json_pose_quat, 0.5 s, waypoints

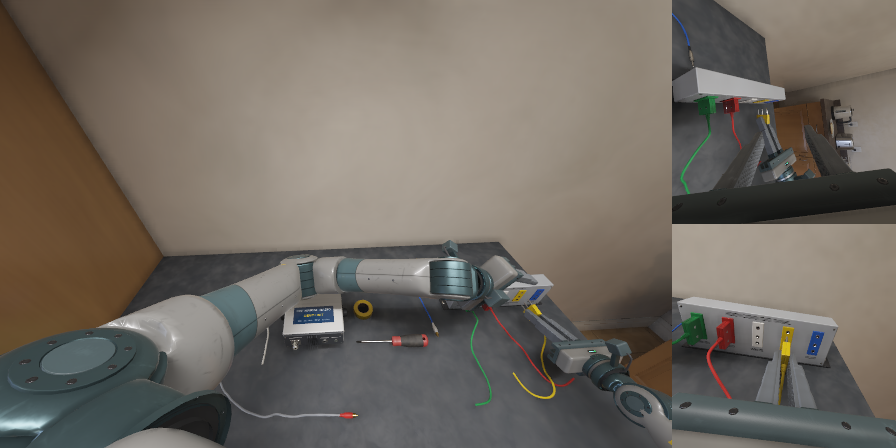R 747 -280 58, 80 51 -32, 54 -84 0, 11. L 645 -167 224, 63 -61 -47, 27 -39 88, 68. Base. Head 29 38. Camera 131 40 694, 69 39 -61, 48 -87 0
{"right": {"position": [0.747, -0.280, 0.058], "rotation": [0.164, -0.780, -0.230, -0.558], "gripper": 0.011}, "left": {"position": [0.645, -0.167, 0.224], "rotation": [0.465, 0.804, 0.297, 0.223], "gripper": 0.068}, "base": [0.000, 0.000, 0.000], "head": [0.506, 0.655]}

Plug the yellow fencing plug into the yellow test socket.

{"right": {"position": [0.764, -0.271, 0.058], "rotation": [0.150, -0.807, -0.235, -0.520], "gripper": 0.000}, "left": {"position": [0.645, -0.167, 0.225]}}
